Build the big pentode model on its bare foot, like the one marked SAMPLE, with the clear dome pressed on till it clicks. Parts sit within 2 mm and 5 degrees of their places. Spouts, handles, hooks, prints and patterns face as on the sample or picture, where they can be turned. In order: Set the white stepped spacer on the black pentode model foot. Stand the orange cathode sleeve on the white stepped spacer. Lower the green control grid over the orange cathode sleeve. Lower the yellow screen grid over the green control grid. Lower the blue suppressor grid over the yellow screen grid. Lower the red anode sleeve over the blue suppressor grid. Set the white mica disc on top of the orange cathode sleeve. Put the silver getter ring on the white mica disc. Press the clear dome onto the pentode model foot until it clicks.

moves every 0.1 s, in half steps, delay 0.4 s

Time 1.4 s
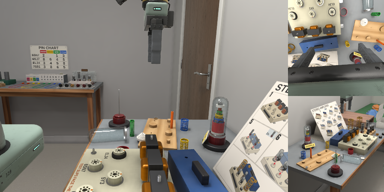C512 R508505375500600500495500600110e419432365

hold
R499510508502504502500
R496526520501508506500
R495544536502514511500
R492562551505522515500
R491572559507526518500
R490578563507526518500
R490578563506528520500
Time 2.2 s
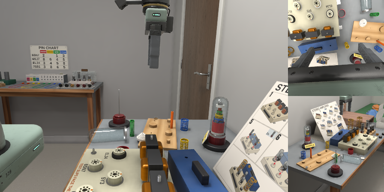C512 R507509378497600501500499600110e420432366

R492578566506528520500
R492574562507526518500
R491568557505524515500
R493554546504520513500
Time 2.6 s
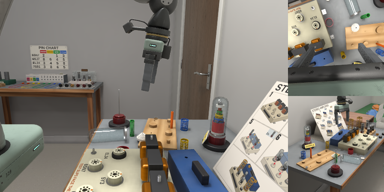C512 R505525391484598507520496598110e429436370

R496536532504512509500
R497518516503506505500
R499508506
hold
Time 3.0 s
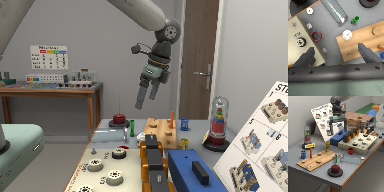C512 R503541404473595515539497592110e440442375

hold
R500500500500502500460
R498514510502506502460
R496532522503510507463
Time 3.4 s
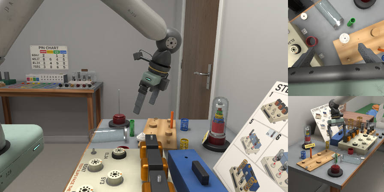C512 R502545407471594517543497590110e444445377

R496554534504514511500
R494566542504518513500
R494570542504518513500
R493566537504516511500
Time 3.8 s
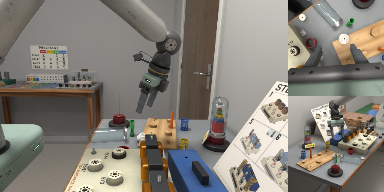C512 R502547409470593519546496589064e444445377

R495552526503512507500
R497534514501506504500
R499516504
hold
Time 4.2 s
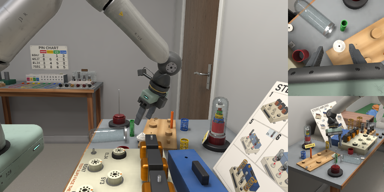C512 R501562417464590526557499582064e452452380

hold
hold
R500522500
R500542500
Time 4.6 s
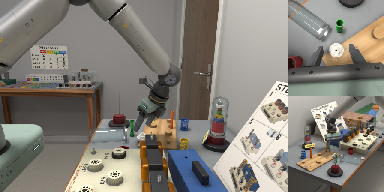C512 R500568420462588528560500580064e457457382

R500544500
R500532500
R500518500
R500506500
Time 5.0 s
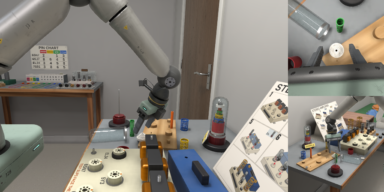C512 R500571420462588528560500580064e458458382

hold
R500500500500500500475
hold
hold
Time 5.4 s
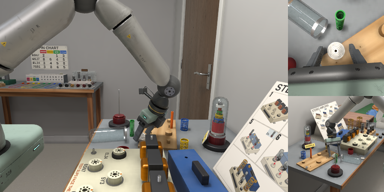C512 R500577420462588528560500580064e461461383

hold
R500496500
R500474500
R498448502
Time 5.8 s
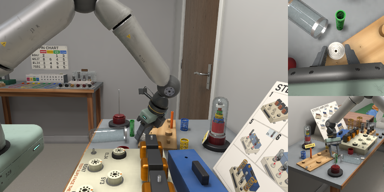C512 R500577420462588528560500580044e461461383

R494430509
R486422520
R475422538
R464428552
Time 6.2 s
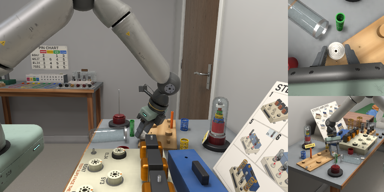C512 R500573420463588528560500580044e460460383

R458434561
R457438565
R454444569
R454448571
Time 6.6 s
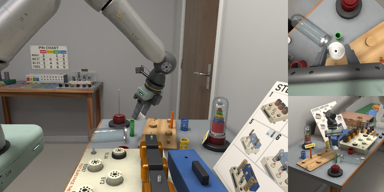C512 R496556426463588528560500580044e451452383

R452450572
R452452572
R454460569
R460470560
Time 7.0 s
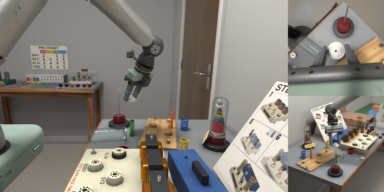C512 R486543441463588528560500580044e441445385

R472492541
R485510524
R494512509
hold
